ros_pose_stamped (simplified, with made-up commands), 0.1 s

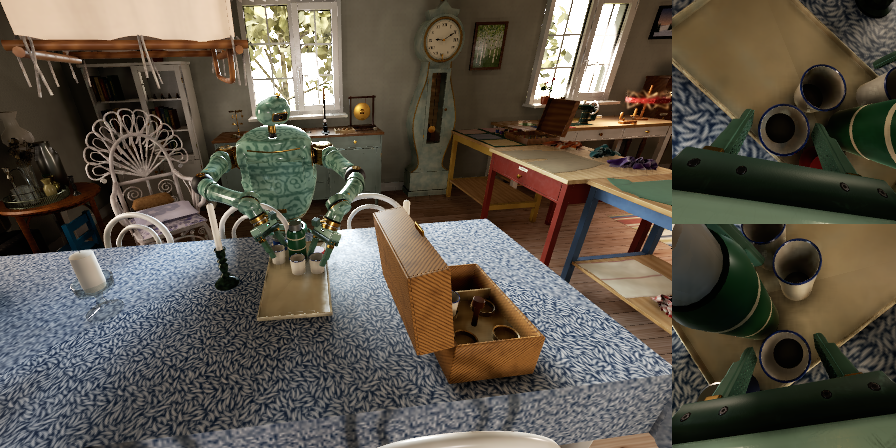R 656 48 59, 21 45 -87, 91 -42 0, 76. L 733 195 60, 28 -43 -86, -84 -54 0, 76. Base. Camera 1724 236 683, -90 3 -44, 5 100 -3
right_pose: {position: {x: 0.6558, y: 0.0479, z: 0.0592}, orientation: {x: -0.815, y: -0.520, z: -0.217, w: 0.136}}
right_gripper: {position: 0.0755}
left_pose: {position: {x: 0.7334, y: 0.1951, z: 0.0600}, orientation: {x: 0.846, y: -0.464, z: 0.232, w: 0.125}}
left_gripper: {position: 0.0763}
base: {forward: 0.0000, left: 0.0000, turn_left: 0.000}

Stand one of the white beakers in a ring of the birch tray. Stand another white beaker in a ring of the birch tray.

right_pose: {position: {x: 0.6556, y: 0.0479, z: 0.0592}, orientation: {x: -0.817, y: -0.515, z: -0.220, w: 0.139}}
right_gripper: {position: 0.0695}
left_pose: {position: {x: 0.7341, y: 0.1951, z: 0.0601}, orientation: {x: 0.846, y: -0.463, z: 0.232, w: 0.125}}
left_gripper: {position: 0.0703}
base: {forward: 0.0001, left: -0.0001, turn_left: 0.000}
